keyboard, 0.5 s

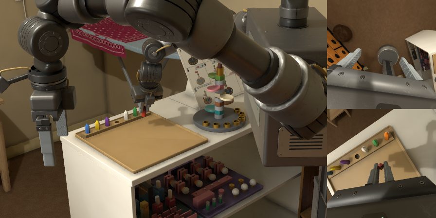R -102 826 1881, -18 88 44, 93 1 36, 14. L -219 466 907, 0 100 0, 2 0 100, 110. Camera 1688, -1 40 92, 100 3 0

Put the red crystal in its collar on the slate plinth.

R> d129 f1 s11 e23 x14
